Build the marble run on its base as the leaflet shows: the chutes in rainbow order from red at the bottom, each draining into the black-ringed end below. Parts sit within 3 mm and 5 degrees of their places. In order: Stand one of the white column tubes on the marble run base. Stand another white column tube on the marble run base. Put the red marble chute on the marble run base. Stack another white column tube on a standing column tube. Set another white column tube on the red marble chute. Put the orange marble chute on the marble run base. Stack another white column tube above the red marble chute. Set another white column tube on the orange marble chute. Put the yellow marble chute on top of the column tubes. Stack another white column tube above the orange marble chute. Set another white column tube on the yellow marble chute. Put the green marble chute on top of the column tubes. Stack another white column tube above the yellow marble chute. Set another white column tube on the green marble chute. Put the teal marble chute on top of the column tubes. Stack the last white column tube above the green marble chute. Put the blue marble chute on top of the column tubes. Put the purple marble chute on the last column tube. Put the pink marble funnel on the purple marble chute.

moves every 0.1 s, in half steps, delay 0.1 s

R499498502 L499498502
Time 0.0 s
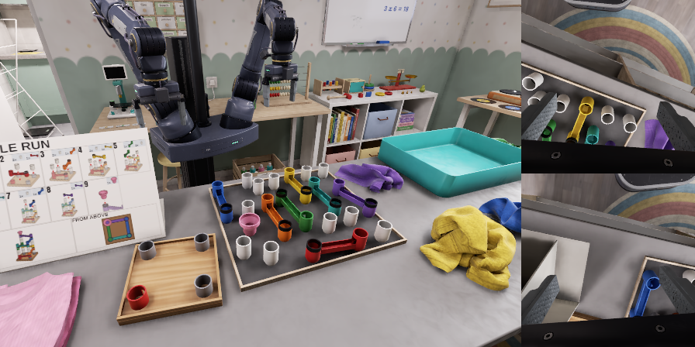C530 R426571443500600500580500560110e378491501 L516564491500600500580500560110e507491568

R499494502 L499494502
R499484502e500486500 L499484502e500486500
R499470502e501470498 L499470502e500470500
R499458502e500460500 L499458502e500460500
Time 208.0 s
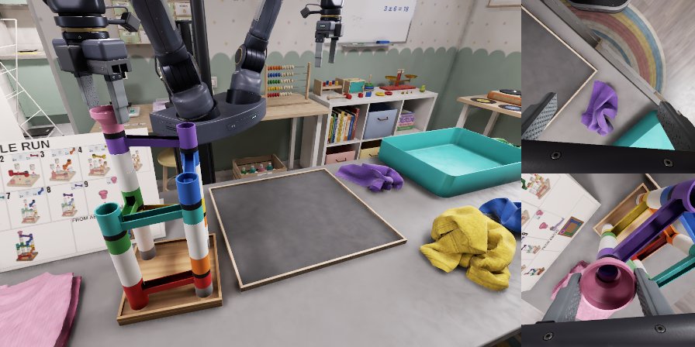C530 R431539368500600500592500461059e428468441 L554532498500600500555500583110e523461562

hold
R504488499
R504464499
R503446514
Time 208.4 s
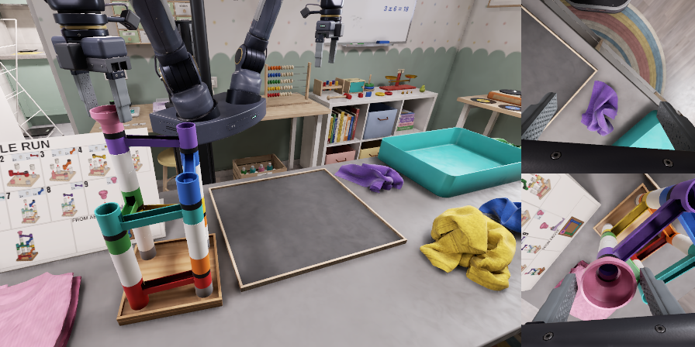C530 R431537369500600500592500461068e428467442 L554532498500600500555500583110e523461562

R502440541
R503450569502500501540
R504466589502500501540
R503480599500500500540
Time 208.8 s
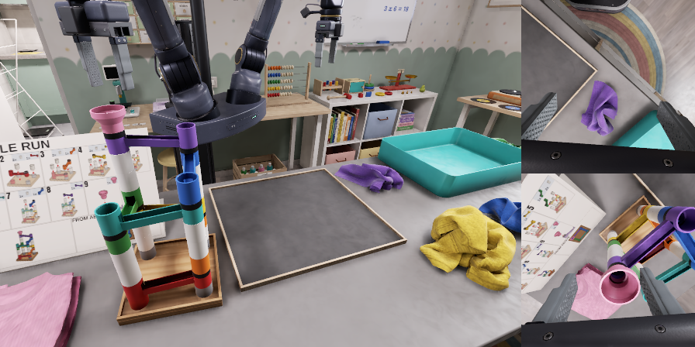C530 R431525382500600500592500461068e422461455 L554532498500600500555500583110e523461562

R504488601500500500540
R503494603502500501529
R504498601e455490624
R504500601
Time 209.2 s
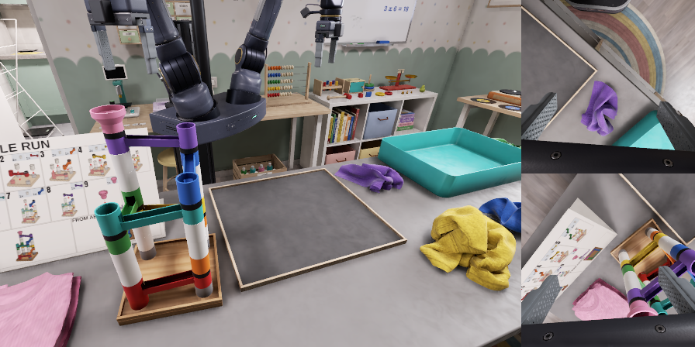C530 R431523402500600500592500461108e415458470 L554532498500600500555500583110e523461562

R504502601
R504502589
R504502565
R504502537
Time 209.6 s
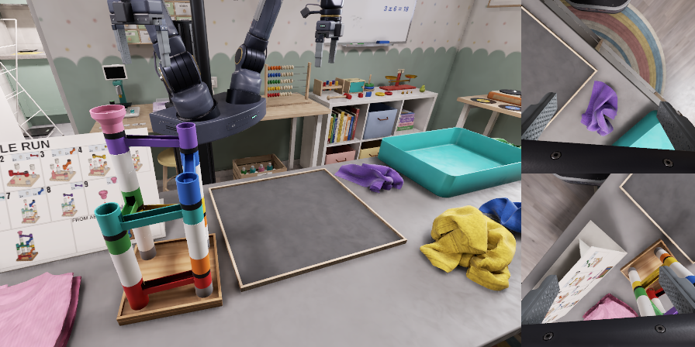C530 R431523423500600500592500461110e408458490 L554532498500600500555500583110e523461562

R503502514
hold
hold
R501500496
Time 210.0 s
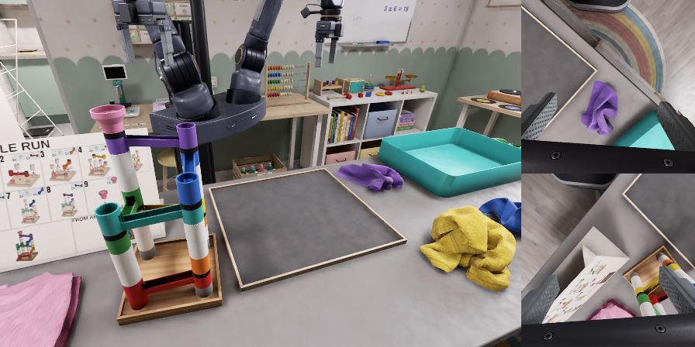C530 R431523426500600500592500461110e407459494 L554532498500600500555500583110e523461562

hold
hold
R503500497
hold
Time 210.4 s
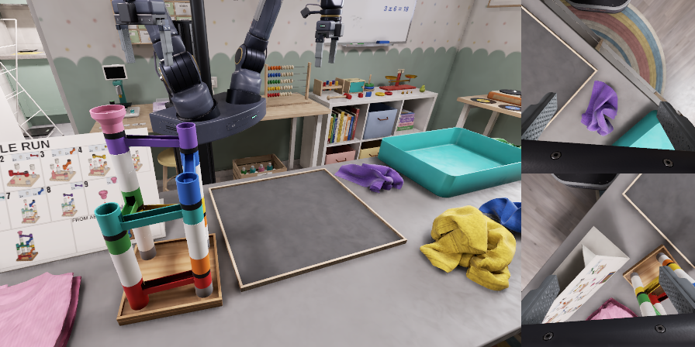C530 R431523426500600501592500461110e407459494 L554532498500600500555500583110e523461562

hold
hold
hold
hold
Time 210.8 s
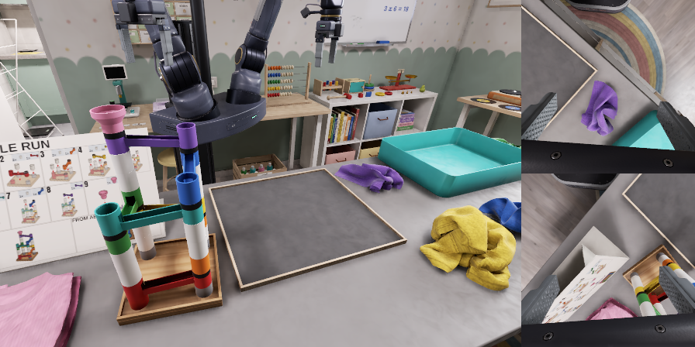C530 R431523426500600501592500461110e407459494 L554532498500600500555500583110e523461562

done
